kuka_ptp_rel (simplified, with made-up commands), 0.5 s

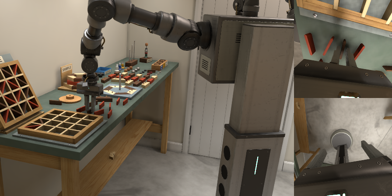R joints 134 21 -99 129 -67 36 -158, 367 -120 303, 0 0 -100, 0 -100 0, 110. L joints 30 114 -81 111 -38 4 64, 160 665 23, 0 0 -100, 46 89 0, 18. Torso joints 773. Base. Camera -1171 665 505, 93 -18 -30, -18 -98 5

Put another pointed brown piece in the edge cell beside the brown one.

R: PTP_REL {A1 0.00, A2 -0.11, A3 0.00, A4 -0.08, A5 0.00, A6 0.02, A7 0.02}
L: PTP_REL {A1 -0.22, A2 -0.30, A3 0.39, A4 -0.15, A5 -0.51, A6 -0.20, A7 0.12}
L: GRIP(0.0)
